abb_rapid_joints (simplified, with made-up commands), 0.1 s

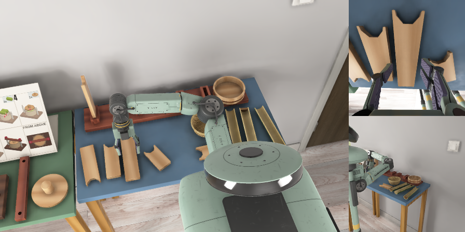R joints 8 107 -82 91 -60 97 86, 579 343 56, -22 1 -97, 2 -100 -2, 68. Torso joints 618. Base. Camera -281 249 1341, 61 -8 -79, -19 -98 -5
MoveAbsJ [7.8,106.9,-82.2,90.8,-59.9,97.5,85.5], v10, fine, tool0;
g_MoveTo 68.0;
Set_torso [618.1];
Set_base [0.0,0.0,0.0];

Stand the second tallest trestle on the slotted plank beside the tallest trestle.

MoveAbsJ [7.7,106.9,-81.9,91.2,-60.7,98.0,87.2], v20, fine, tool0;
Set_base [-0.1,0.0,0.0];
